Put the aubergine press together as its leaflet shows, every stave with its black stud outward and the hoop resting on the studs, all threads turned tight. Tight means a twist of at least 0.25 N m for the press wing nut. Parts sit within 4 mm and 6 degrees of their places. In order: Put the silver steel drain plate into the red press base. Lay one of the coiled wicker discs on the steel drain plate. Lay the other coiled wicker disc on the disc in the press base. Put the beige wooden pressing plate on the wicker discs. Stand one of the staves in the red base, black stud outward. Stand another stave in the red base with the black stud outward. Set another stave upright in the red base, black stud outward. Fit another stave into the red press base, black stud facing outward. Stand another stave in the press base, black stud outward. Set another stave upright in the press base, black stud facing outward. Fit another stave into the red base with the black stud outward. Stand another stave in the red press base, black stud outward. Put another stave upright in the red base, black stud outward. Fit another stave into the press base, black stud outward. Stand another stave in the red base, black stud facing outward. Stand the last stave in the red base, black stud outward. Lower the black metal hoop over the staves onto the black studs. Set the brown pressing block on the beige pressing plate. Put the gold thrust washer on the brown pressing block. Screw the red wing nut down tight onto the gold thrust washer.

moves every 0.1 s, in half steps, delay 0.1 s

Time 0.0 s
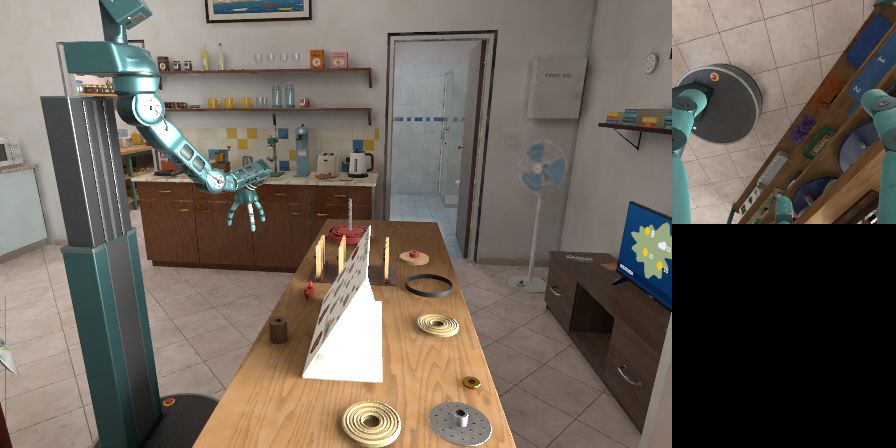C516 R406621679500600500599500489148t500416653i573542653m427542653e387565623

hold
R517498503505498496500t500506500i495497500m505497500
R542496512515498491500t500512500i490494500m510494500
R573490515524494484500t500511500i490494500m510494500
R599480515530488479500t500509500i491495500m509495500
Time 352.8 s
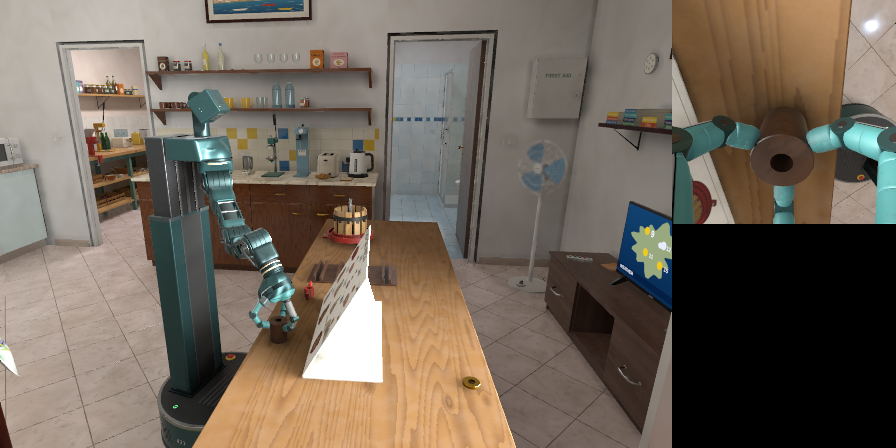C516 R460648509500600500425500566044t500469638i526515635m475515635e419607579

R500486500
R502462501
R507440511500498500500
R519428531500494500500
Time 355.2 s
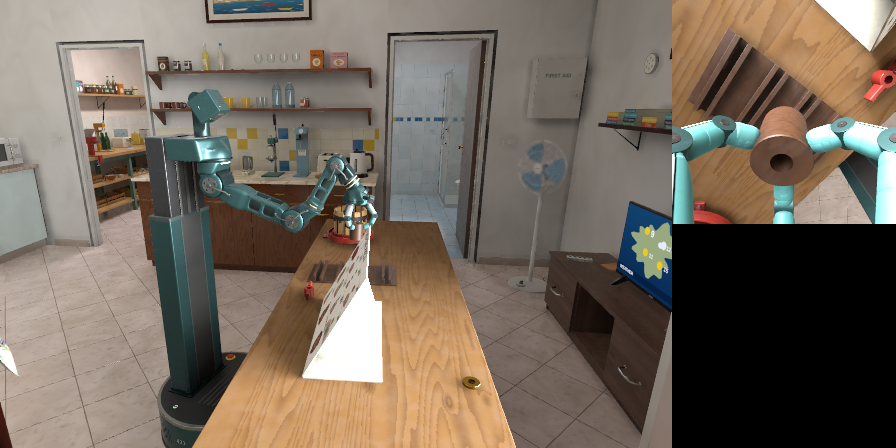C516 R521607620498600493400497494044t500469638i526515635m475515635e464600632

R542480633503470507500
R535480636503470507500
R528478636503468507500
R522478637504466505500
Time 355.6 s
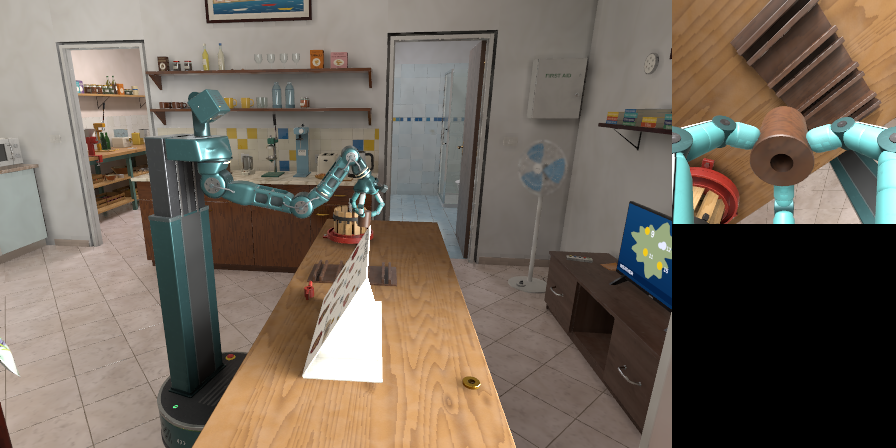C516 R528604646494600494403492475044t500469638i526515635m475515635e468593644

R515480637505466503500
R507482639505466503500
R498484638504464500500
R491484638506464499500
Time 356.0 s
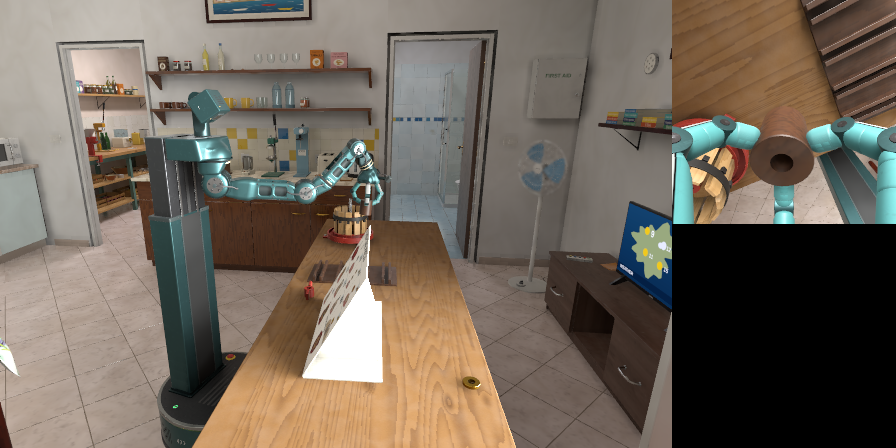C516 R531600675492600495413490451044t500469638i526515635m475515635e469583660

R482486638506464499500
R476486636506462499500
R470486635505462496500
R465488631506462494500
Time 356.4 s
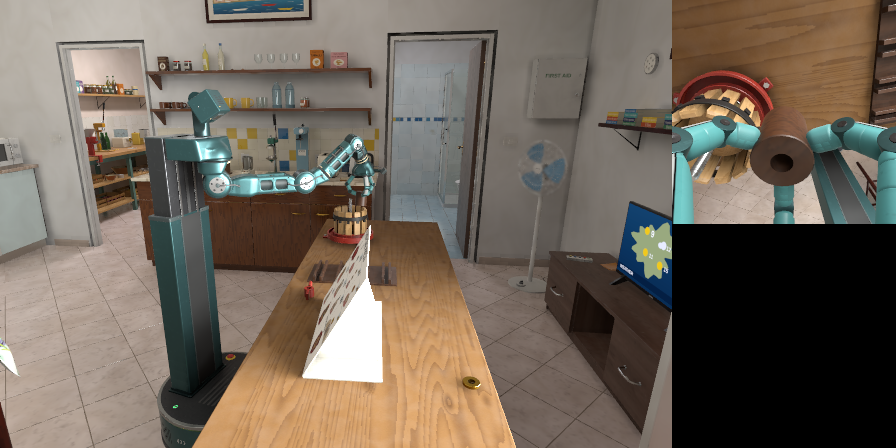C516 R526597708495600496433493427044t500469638i526515635m475515635e465574679

R463490619506466494500
R469492598506472494500
R472494579505476496500t500517491i481490490m520490488
R477496563504480498500i481490490m520490488
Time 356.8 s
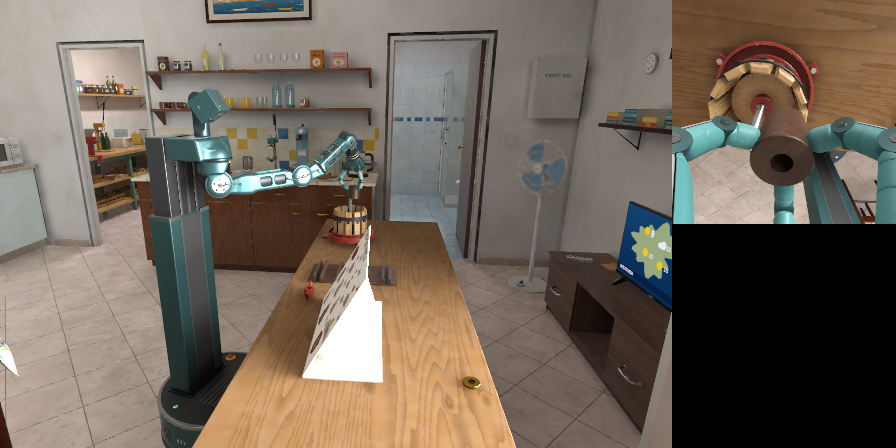C516 R519595731499600498450498413044t500469638i526515635m475515636e461571689

R483496546504486498500m520490488
R491496522i481490489m520490488
Ri481490489m520490488
Ri481490489m520490488
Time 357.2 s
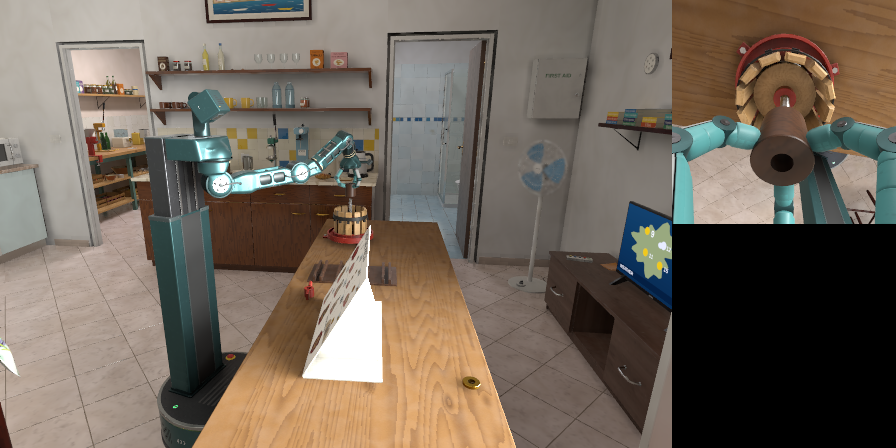C516 R517595737500600500456500410044t500469638i526515636m475515636e459569692

Ri481490489m520490488
Ri481490489m520490488
R498502499i481490489m520490488
R498512499504500500500i481490489m520490488
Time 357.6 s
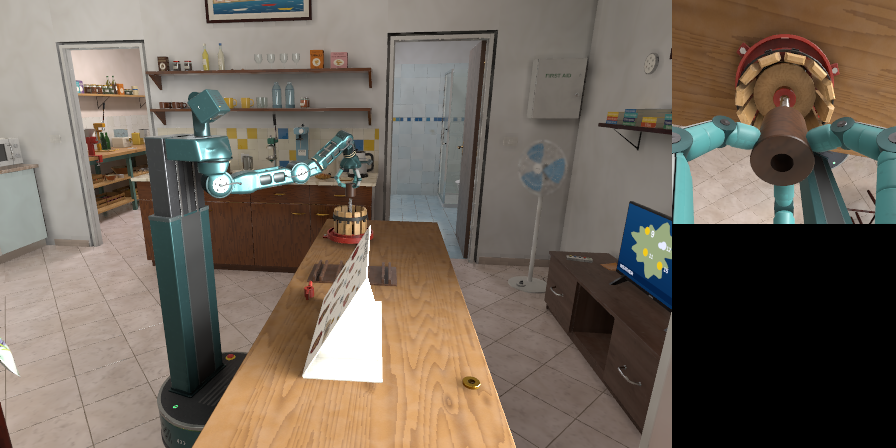C516 R517595737500600500456500410043t500469638i526515636m475515636e459569692

R499524497506500502500i481490489m520490488
R499530497i481490489m520490488
R499534497502500501500i481490489m520490488
R500546500i481490490m520490488
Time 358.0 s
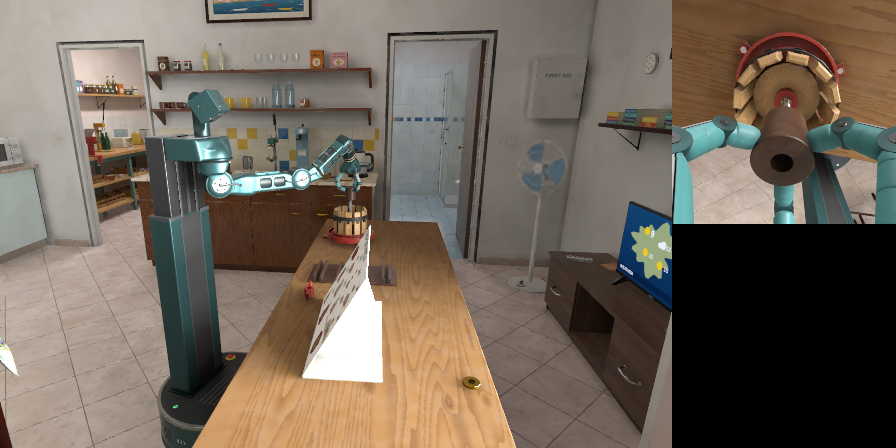C516 R517600736499600503456502410044t500469638i526515636m475515636e459575691

R500558500i481490489m520491488
R500568500i481490489m520491488
R500570500i481490489m520491488
R499560502i481490490m520491488
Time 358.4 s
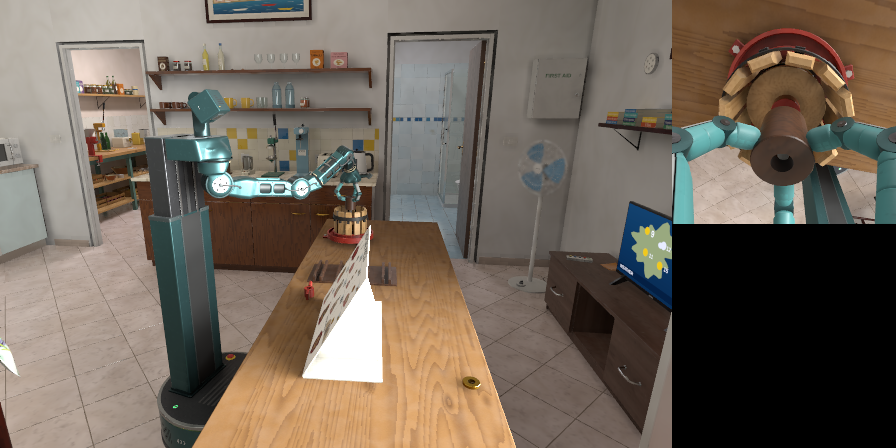C516 R517615736499600503456502410044t500469638i526515636m475515636e458588690

R499544502i481490490m520491488
R498522499i481490490m520491488
Ri481490489m520491488
R500500500i481490489m520491488
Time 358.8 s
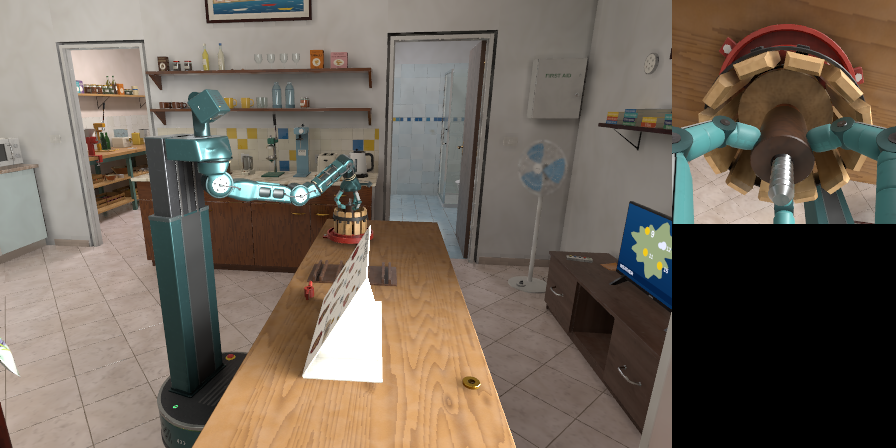C516 R517621736499600503456502410043t500469638i526515636m475515636e457593690

Ri481491489m520491488
Rt500514493i484492492m516492491
Rt500505497i493497497m507497497
R499498502t500499500i500500501m500500501
Rt500499500i501500500m499501500
R500498500t500498500i501501500m499501500
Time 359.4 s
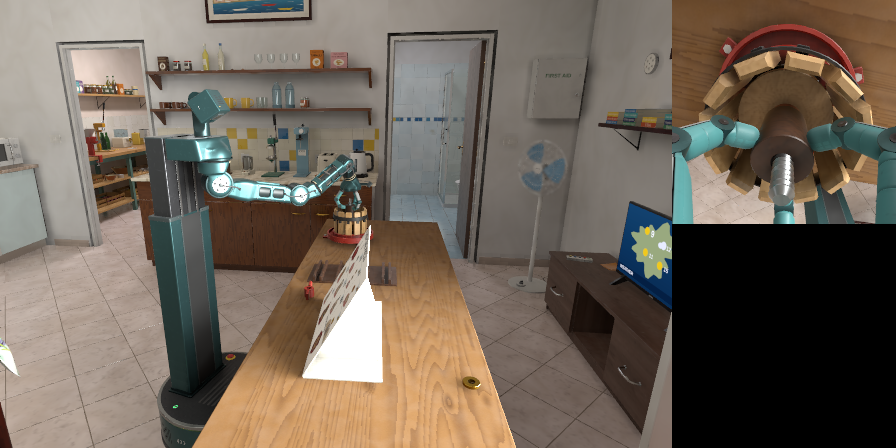C516 R516620737499600503456502410047t500467638i527515637m473515637e457592690

Rt500498500i501501500m498501500
Rt500496503i504502505m496502505
Rt500494508i508505512m492505511
Rt500494508i507504510
Rm496502505
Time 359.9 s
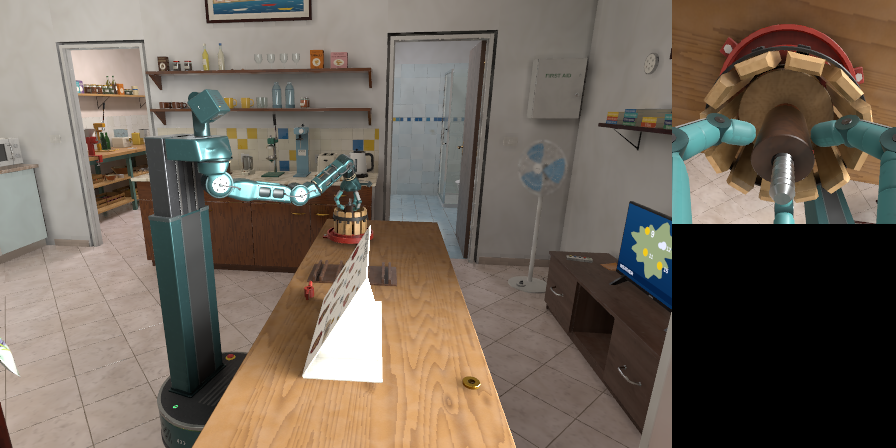C516 R517620737499600503456502410057t500463642i532518642m469518642e458592690

Rt500498503i500500501
Rt500500501
R498488499
R498464499
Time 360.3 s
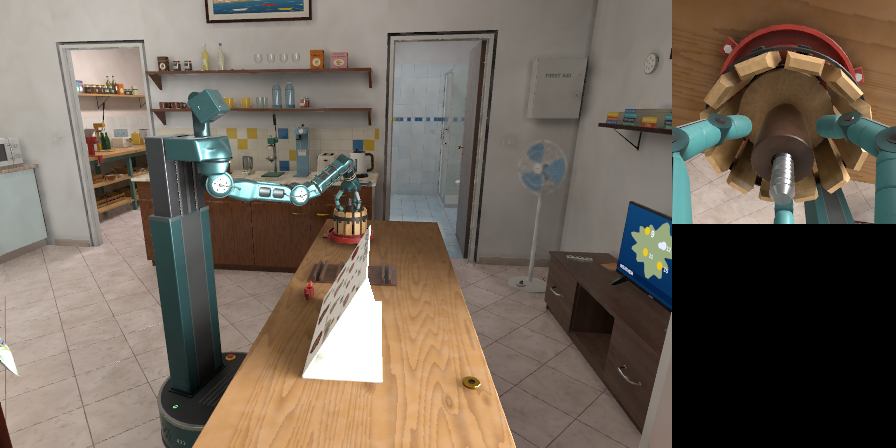C516 R517620737499600503456502410065t500459648i535520647m465520647e458592690

R505442496
R515432484502504497500
R531432463506508494500
R549436441510514492500
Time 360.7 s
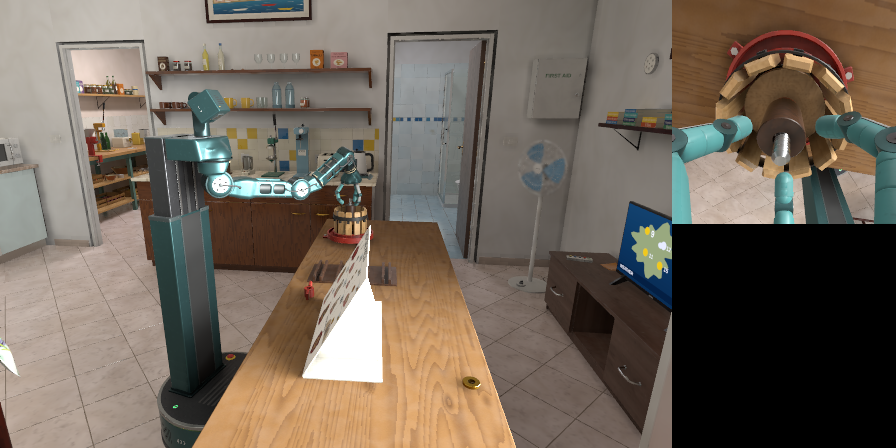C516 R519608734501600504454504411065t500459648i535520647m465520647e460583688

R565444423514518490500
R576450409517520487500
R581450402518522486500
R578454398518524483500
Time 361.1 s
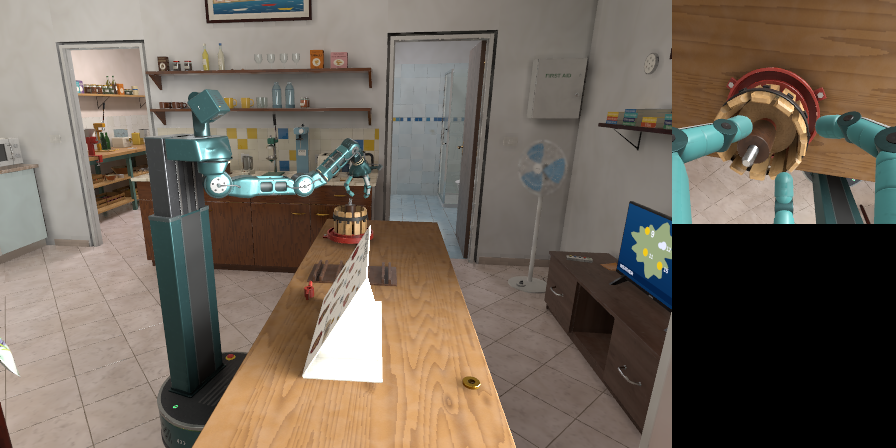C516 R533596718510598514444517419065t500459648i535520647m465520647e466578675

R577456397517524480500
R575458396517524480500
R573458395520524480500
R572460394520524480500
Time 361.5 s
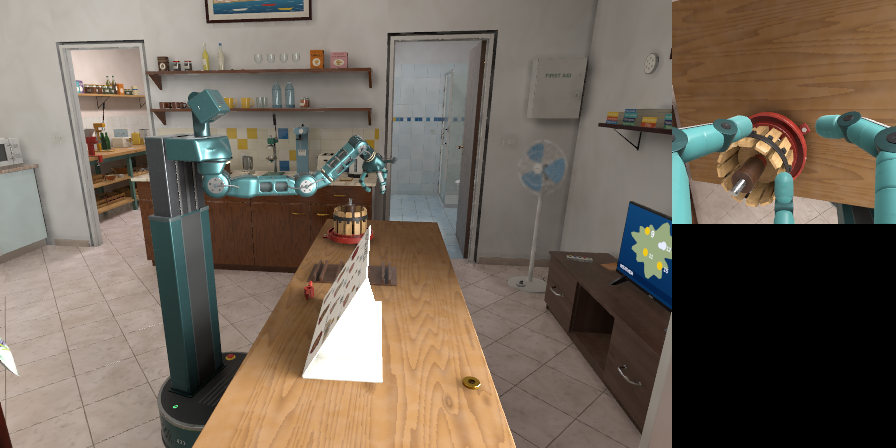C516 R550587696526593524434535434065t500459648i535520647m465520647e470576660

R570460393518526478500
R565460397518526478500
R555466409516522479500
R543472428513518482500
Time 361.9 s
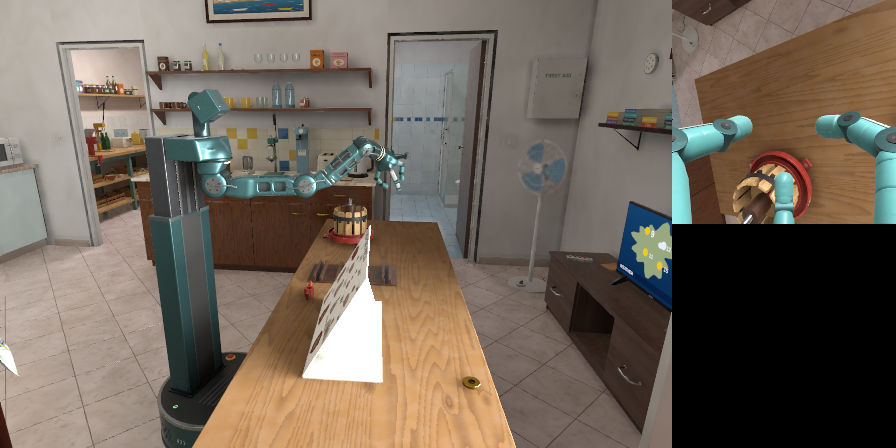C516 R565578674545584530430554453065t500459648i535520647m465520647e470573647

R528482452509514486500
R514490478504508493500
hold
hold
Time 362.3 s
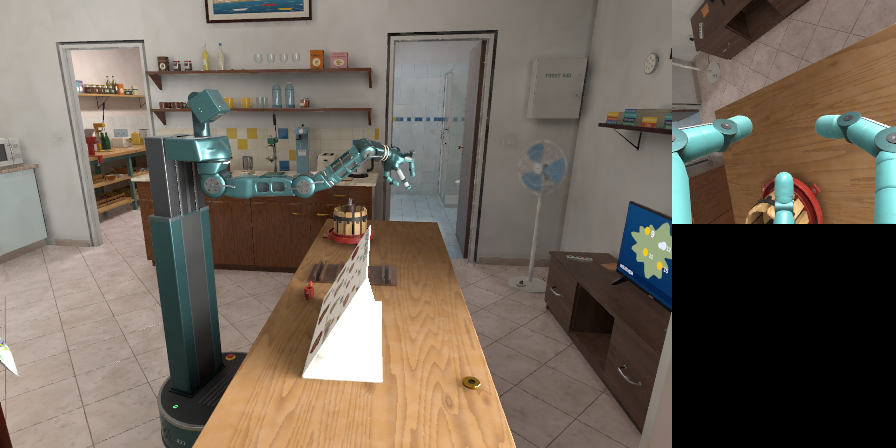C516 R570574665554579531431562462065t500459648i535520647m465520647e470573644

hold
hold
hold
Rt500495502i504502502m496502502
R500500500t500482506i516509506m485509506
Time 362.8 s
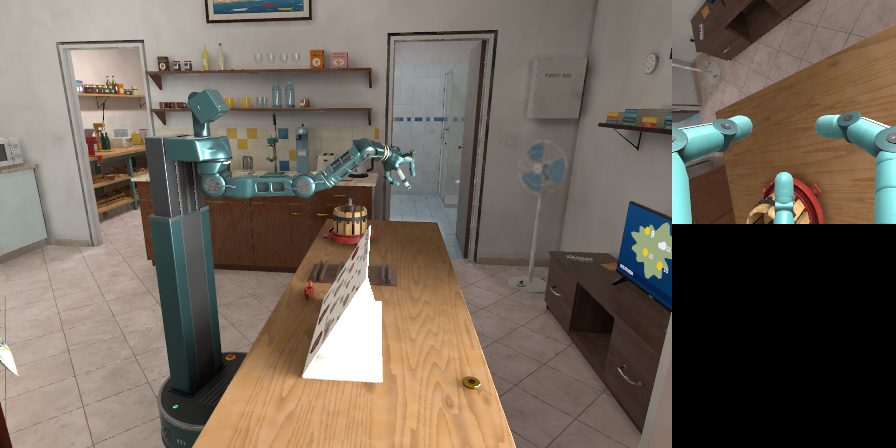C516 R570574665554579530431562461066t500459648i536521648m464521647e470573644

Rt500470507i529517507m476514507
Rt500464502i529517503m469518503
Rt500475499i523513498m476514499
Rt500486498i512507498m486508498
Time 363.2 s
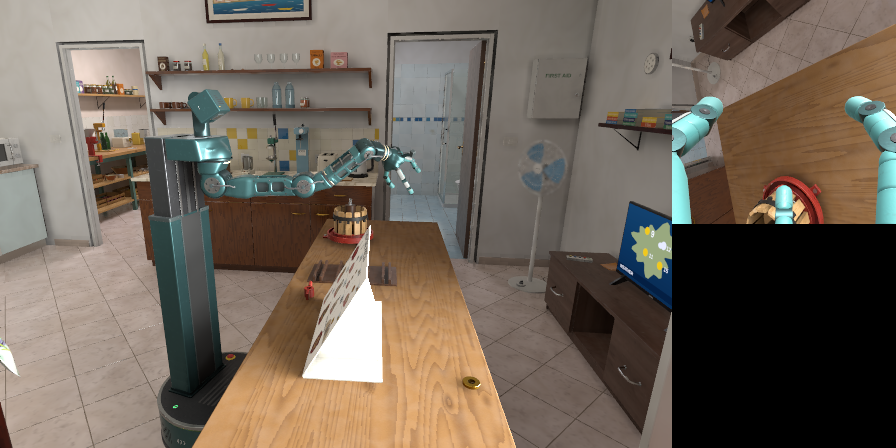C516 R570575665554579530431562461140t500421653i567539654m433539654e470573644

hold
hold
hold
hold
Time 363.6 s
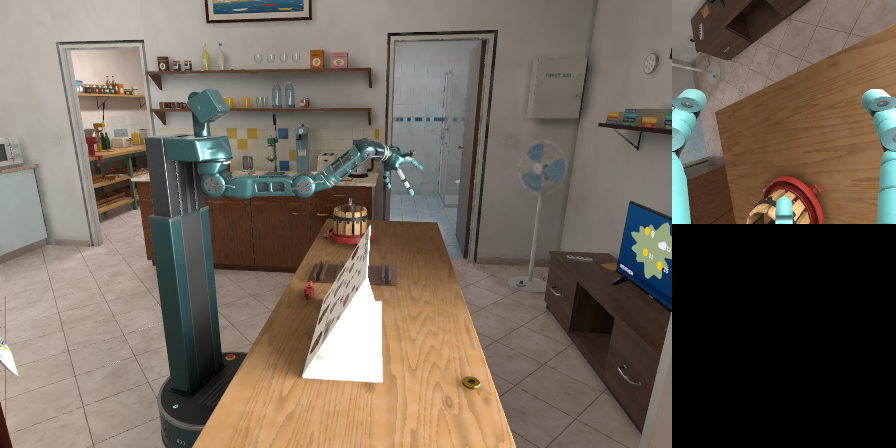C516 R570574665554579530431562461148t500416653i573542653m427542652e470573644

B501500498
B502500493
B503500486
B504500480
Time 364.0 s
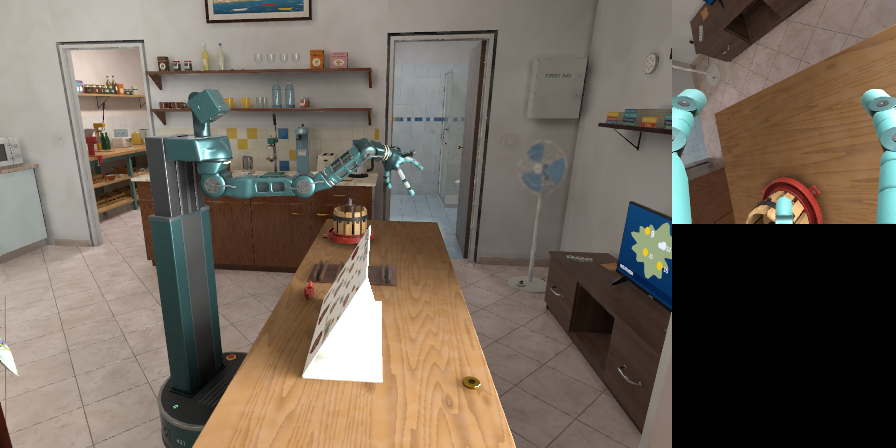C516 R571574661554579529431561463148t500416653i573542653m427542652e471573642

R500500496 B505500474
B506500469
R499500497 B507500464
B508500459
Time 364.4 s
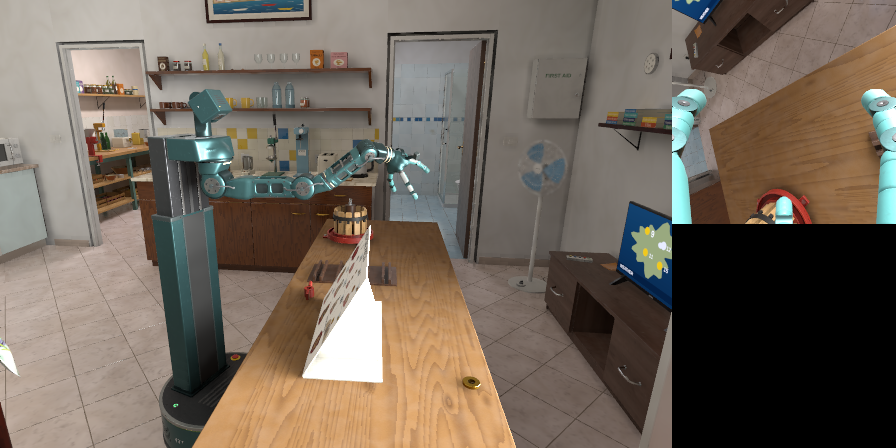C516 R573574641557579524428562469148t500416653i573542653m427542652e471573631

B510500454
R499500497 B511499448
B512499443
B512499439
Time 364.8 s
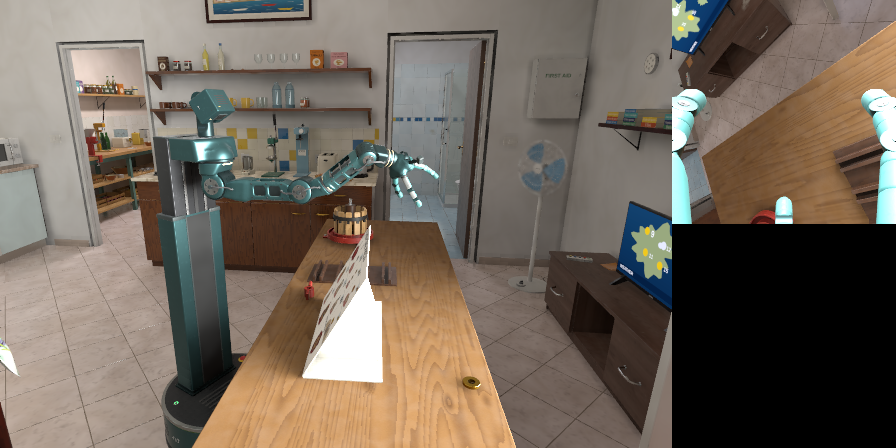C516 R572575608560579515424561480148t500416653i573542653m427542652e470573613

B513499437
B514499432
B515499428
R499500497 B515499425
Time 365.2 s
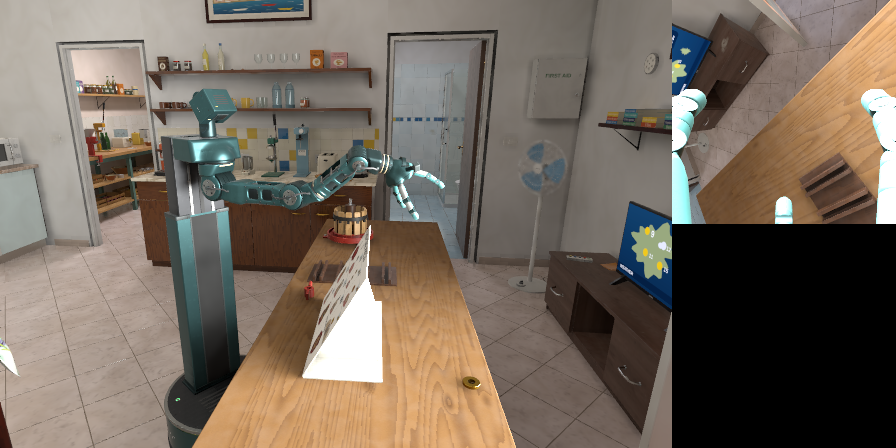C516 R565574571561579505421561494148t500416653i573542653m427542652e467573597

B516499422
B516499420
R498498499 B517498417
B517498415
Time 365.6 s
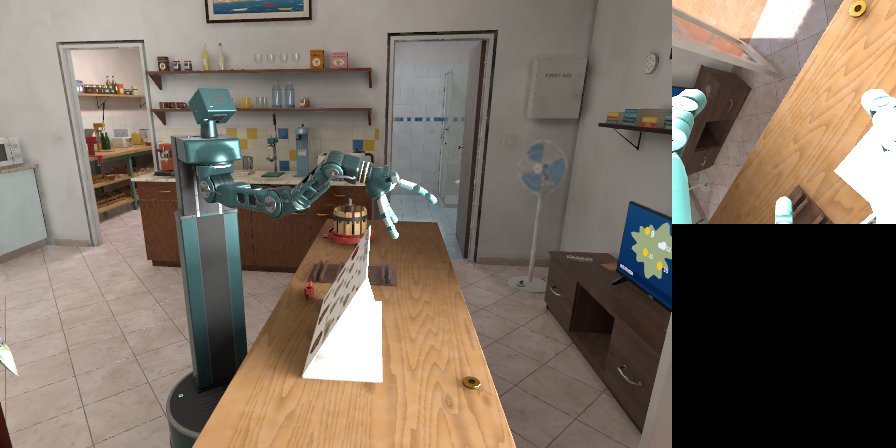C516 R542575517560579489423561515148t500416653i573542653m427542652e452573566

B518498415
B518498415
B518498414
B517498414
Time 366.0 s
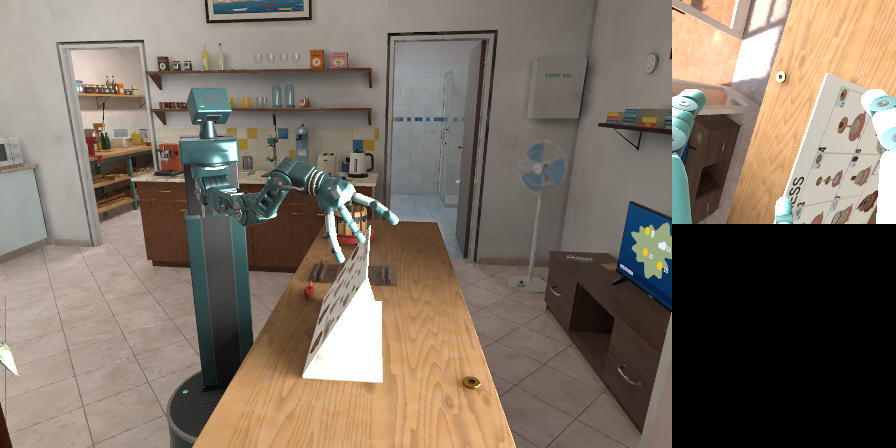C516 R507575473555579474429561534148t500416653i573542653m427542652e433573543

B517498414
B517498414
B517498415
B517498417
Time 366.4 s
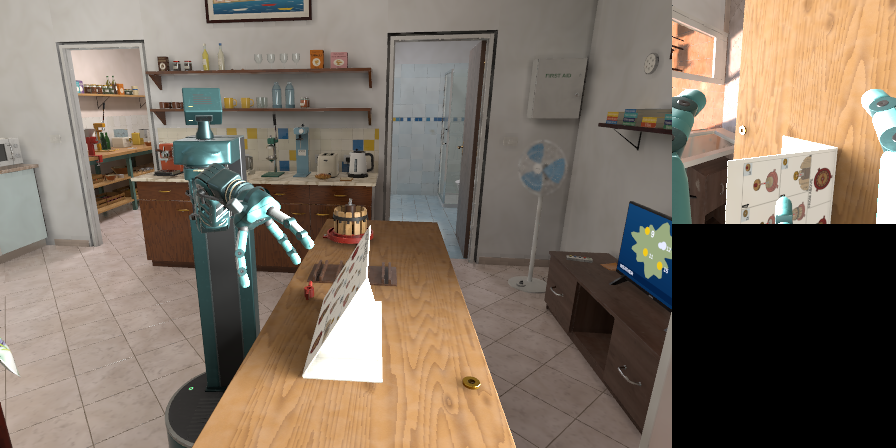C516 R462575439547579460440561551148t500416653i573542653m427542652e408573526

B517498418
B516498421
B515498424
B515498427
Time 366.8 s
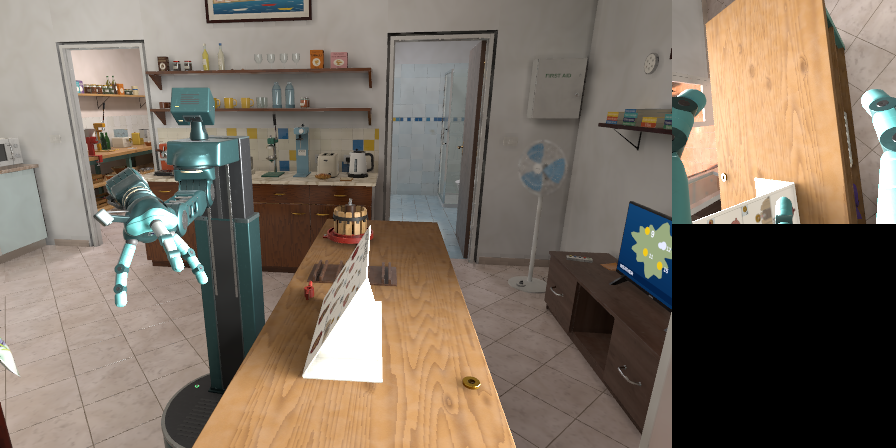C516 R413575419536579450454561564148t500416653i573542653m427542652e382573516

B515498429
B514498433
B512498438
R502500501 B511498442
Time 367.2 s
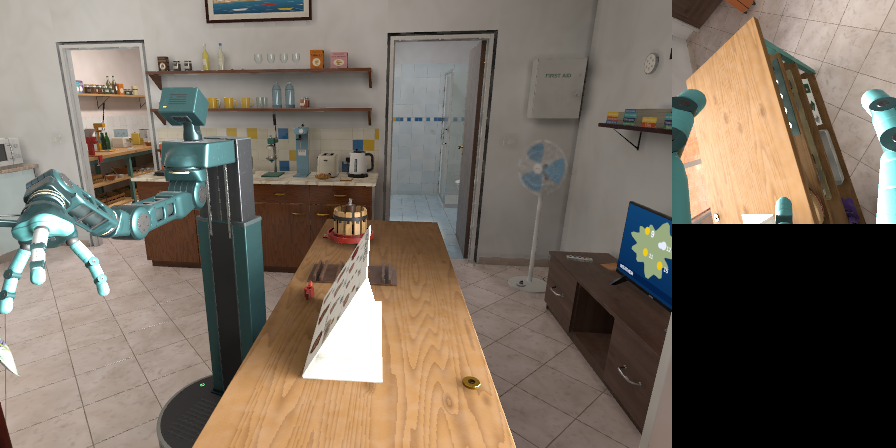C516 R370575412525579444468561572148t500416653i573542653m427542652e359573513

B511498445
B510498450
R500500500 B509498456
B507498461
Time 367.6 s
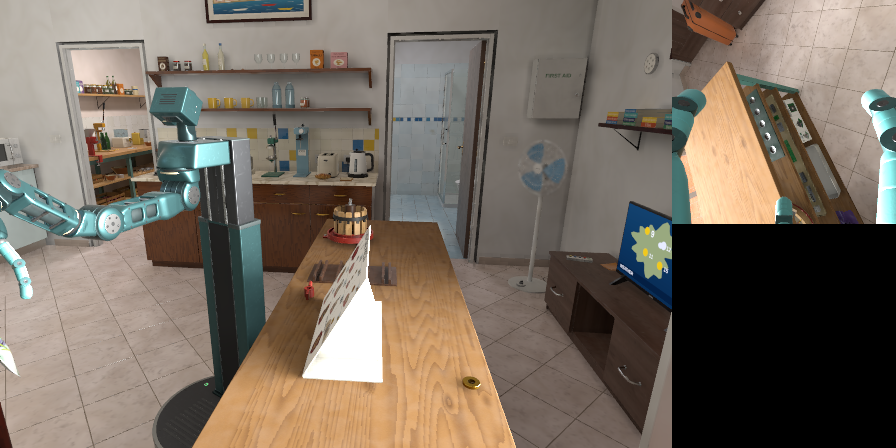C516 R337575412517579441479562576148t500416653i573542653m427542652e341573514

R503498499 B506499466
B505499471
B505499475
R502500501 B503499481
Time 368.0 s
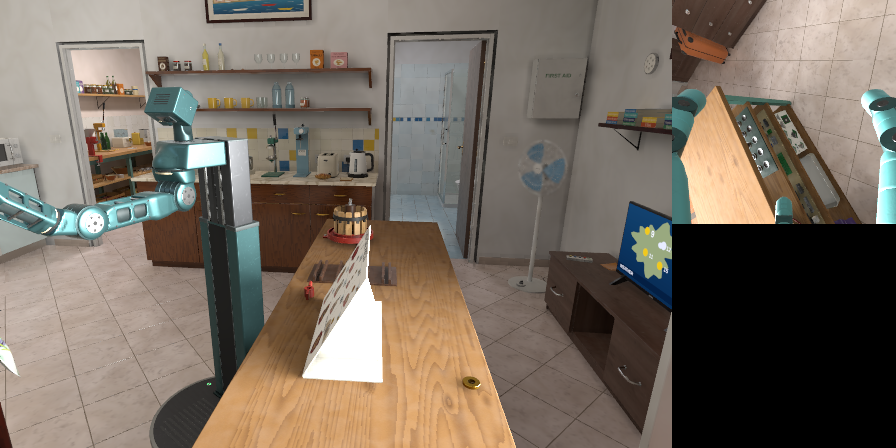C516 R318574414511579439486562578148t500416653i573542653m427542652e331573515

B502499488
R504500500 B501499493
B503499501
B511499513
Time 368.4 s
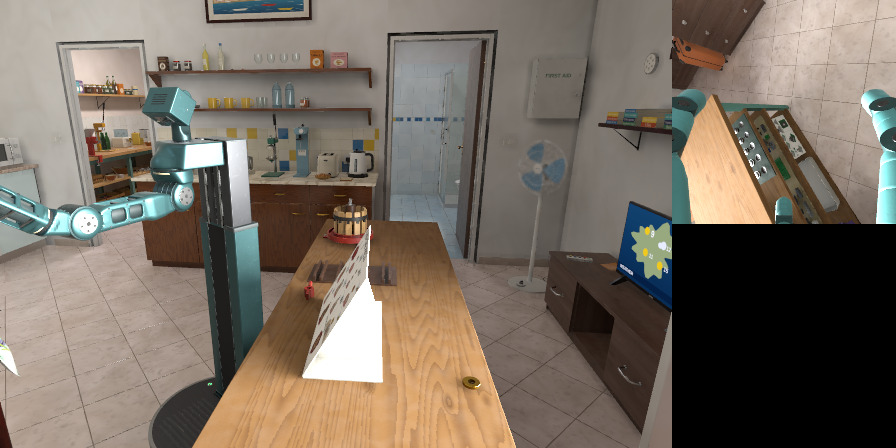C516 R314574415510579439487562578148t500416653i573542653m427542652e329573516

B522499528
R495506492 B533500548
R499508490 B542502566
B550503577
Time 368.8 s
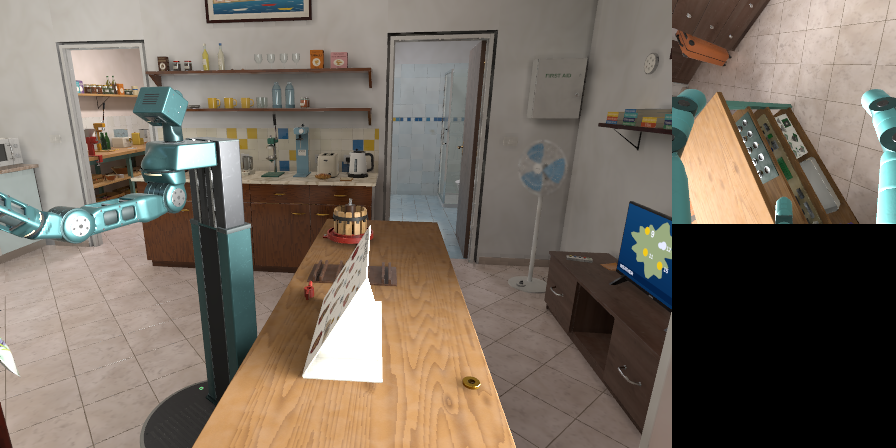C516 R320574404514579440483562577148t500416653i573542653m427542652e328573508

R508502495 B556504582
B560506586
R499502497500498500500 B563506588
R501502498 B564507586
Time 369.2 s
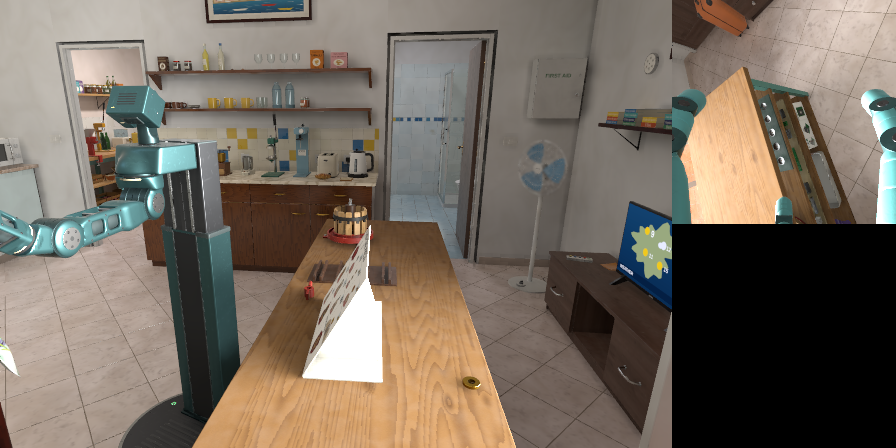C516 R357574374529579445464562570148t500416653i573542653m427542652e340573475

B562507582
B558506577
B553506567
R500496504 B546505557
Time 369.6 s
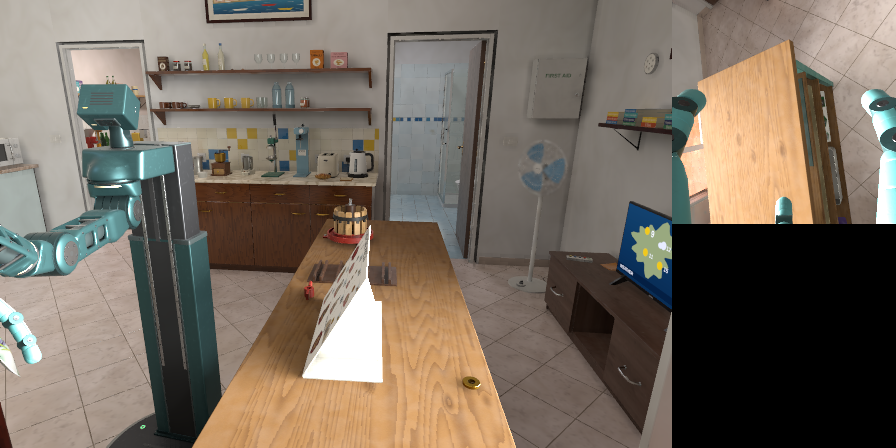C516 R395575355540579454449561560148t500416653i573542653m427542652e356573450

R498496503 B538504544
R496496502 B528503530
R496496502 B517503517
R495496504 B507503506
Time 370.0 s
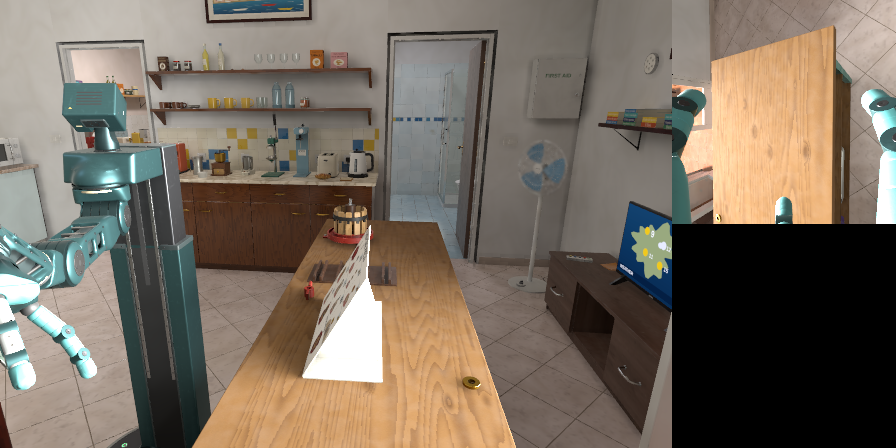C516 R414575348545579458442561554148t500416653i573542653m427542652e365573439

R494494506498502499500
hold
R501500503500500500500
hold
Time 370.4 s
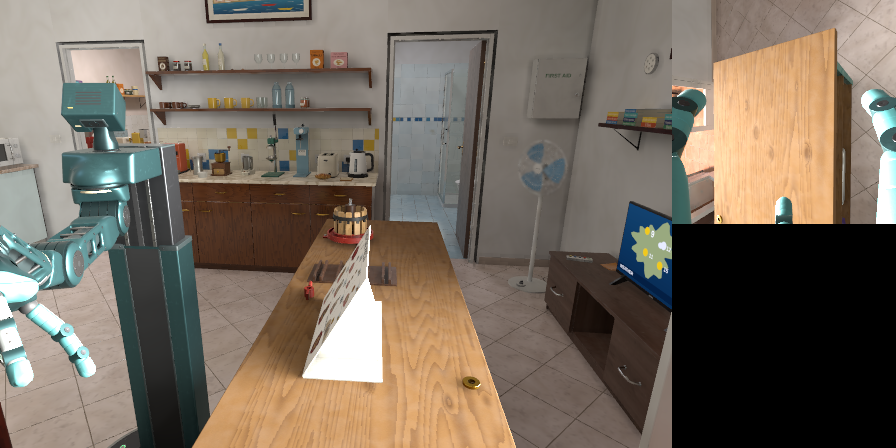C516 R413574349545579457443562554148t500416653i573542653m427542652e364574438

hold
hold
hold
hold
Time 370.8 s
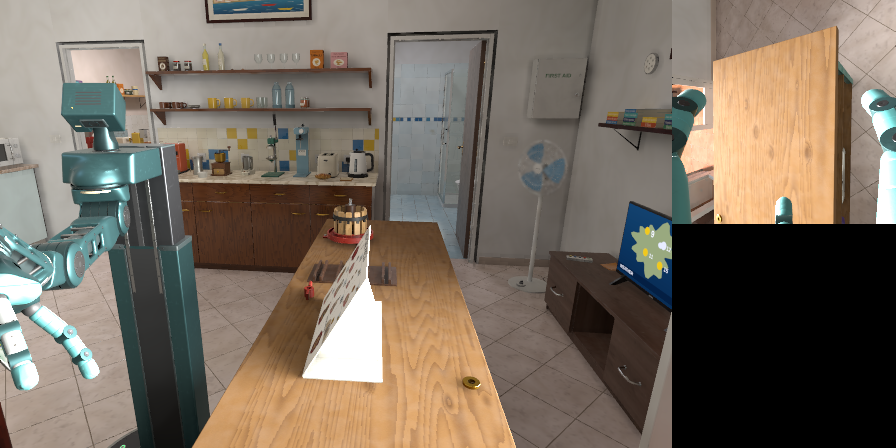C516 R414575349545579458443562554148t500416653i573542653m427542652e365574438

hold
B500500500
B502500503
B507500511
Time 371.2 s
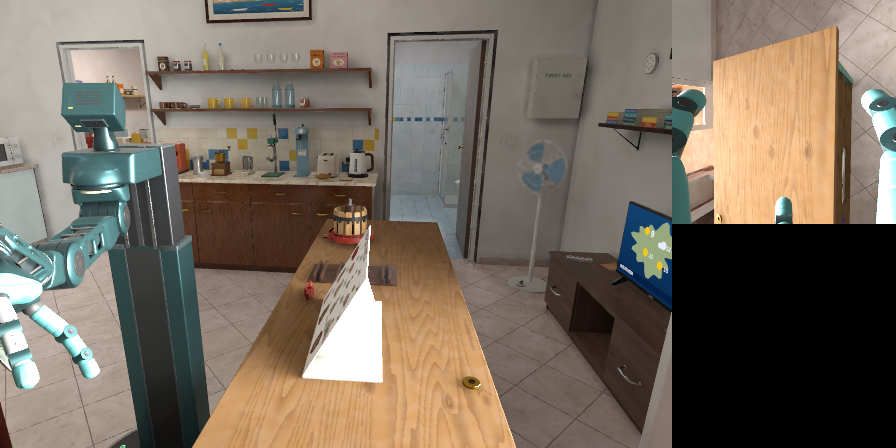C516 R414575349545579458443562554148t500416653i573542653m427542652e365574438

B515500521
R504504498 B523501530
B529501537
R503504495 B535501544
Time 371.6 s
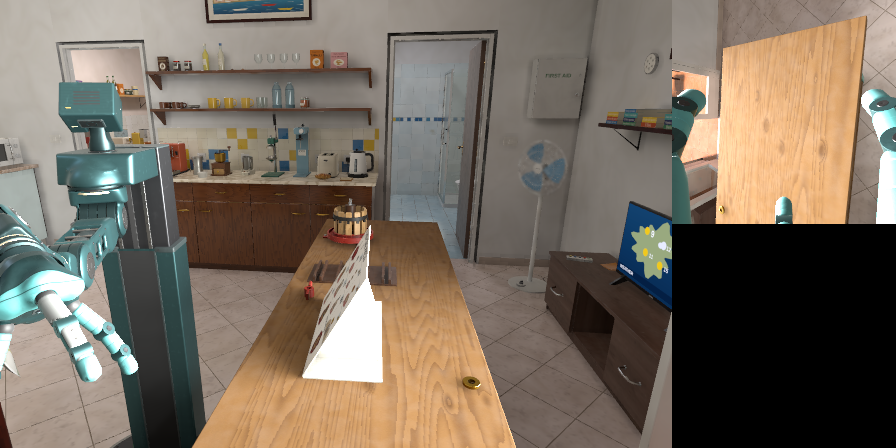C516 R434575349549579463437562548148t500416653i573542653m427542652e376574432

R501500498 B541501553
B545502562
R504502500 B548502570
B551503574
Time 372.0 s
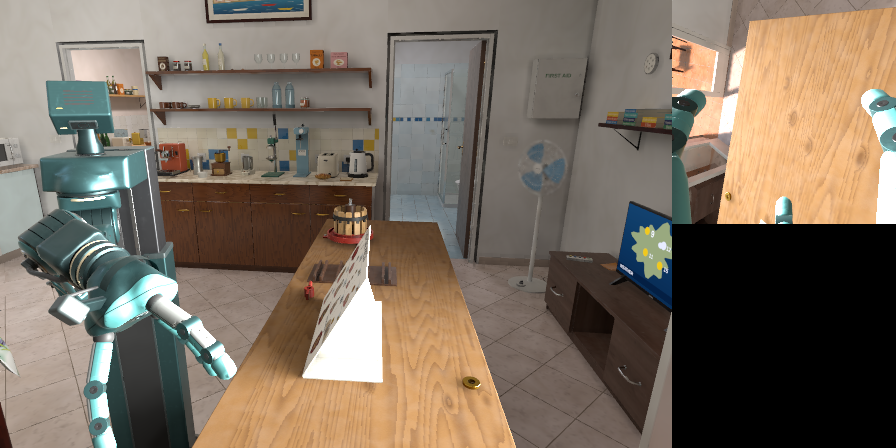C516 R469574350555579473430562535148t500416653i573542653m427542652e396574420

B553503577
B553503579
B552503578
B550503577
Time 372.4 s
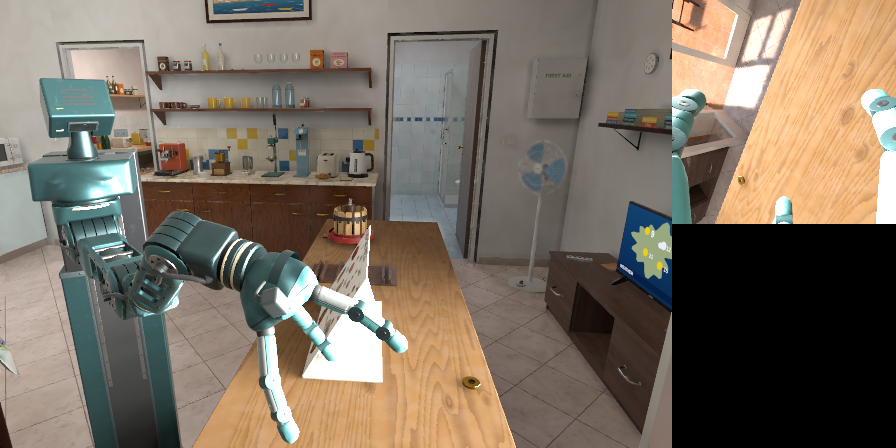C516 R506575358560579484424562520148t500416653i573542653m427542652e417574414

B548503573
B544503568
B540502561
B535502552
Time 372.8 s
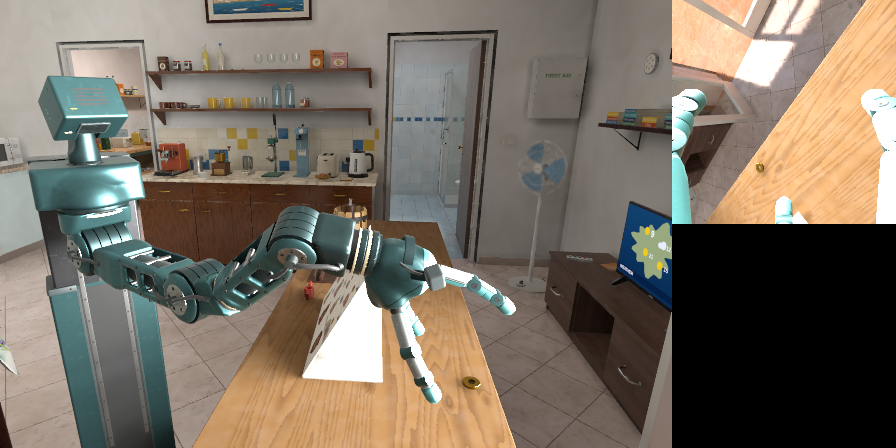C516 R545575378561579499421561502148t500416653i573542653m427542652e449574412

R497498501 B528501542
B521501532
R496496500 B514501521
R496496500 B507501512
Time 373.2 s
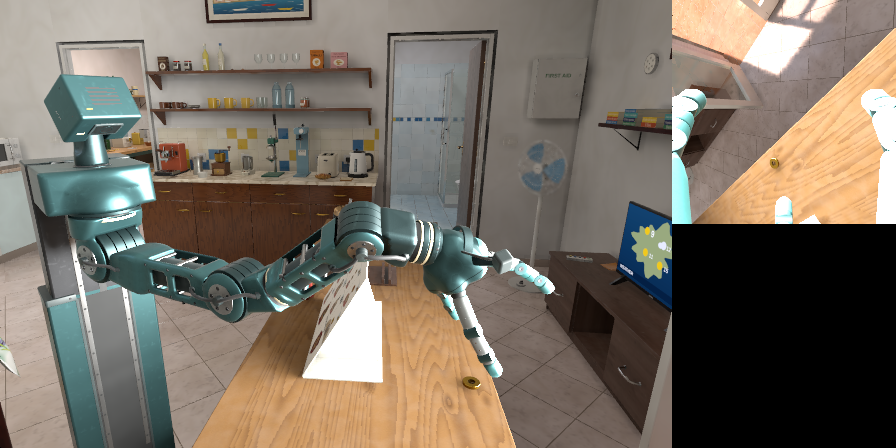C516 R561575389561579505421561494148t500416653i573542653m427542652e461574413

R495498497 B502500508
B500500516
R498498503 B501500530
B502501544
